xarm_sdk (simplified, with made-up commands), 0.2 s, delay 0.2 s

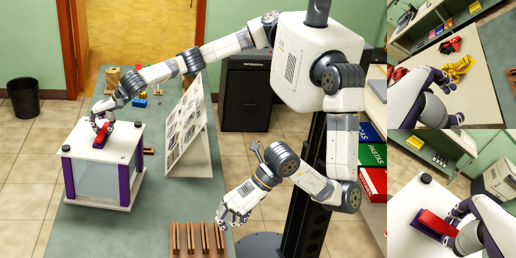R 738 -134 258, 4 -1 -100, 90 -44 4, 19, tips 16 30 124, 24 64 125, 6 64 125, -10 43 56, -22 42 51. L 465 425 281, 0 0 -100, -100 -9 0, 44, tips 15 -17 124, 23 -76 125, 6 -76 125, -10 -40 66, -21 -39 59. Base. Camera 868 1205 1134, -28 -79 -54, -95 30 5
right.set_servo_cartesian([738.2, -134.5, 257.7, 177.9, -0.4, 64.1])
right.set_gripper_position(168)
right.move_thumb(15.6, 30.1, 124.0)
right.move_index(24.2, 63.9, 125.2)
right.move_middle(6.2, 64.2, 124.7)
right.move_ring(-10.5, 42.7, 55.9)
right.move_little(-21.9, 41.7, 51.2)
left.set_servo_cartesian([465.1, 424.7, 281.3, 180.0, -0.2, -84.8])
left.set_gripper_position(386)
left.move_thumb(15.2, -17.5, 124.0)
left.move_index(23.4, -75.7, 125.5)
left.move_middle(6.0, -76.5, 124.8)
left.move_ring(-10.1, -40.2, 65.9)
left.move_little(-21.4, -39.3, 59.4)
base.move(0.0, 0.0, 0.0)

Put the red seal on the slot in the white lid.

right.set_servo_cartesian([738.2, -134.4, 254.7, 177.9, -0.4, 63.6])
right.set_gripper_position(39)
right.move_thumb(18.0, 47.2, 118.3)
right.move_index(22.6, 54.3, 122.4)
right.move_middle(6.3, 56.9, 121.9)
right.move_ring(-10.7, 42.9, 55.6)
right.move_little(-21.3, 41.3, 51.6)
left.set_servo_cartesian([465.2, 424.5, 281.3, 179.9, -0.3, -84.7])
left.move_thumb(15.0, -17.6, 124.0)
left.move_index(23.5, -75.6, 125.5)
left.move_middle(6.5, -76.9, 124.8)
left.move_ring(-10.2, -41.0, 65.8)
left.move_little(-21.2, -39.4, 59.4)
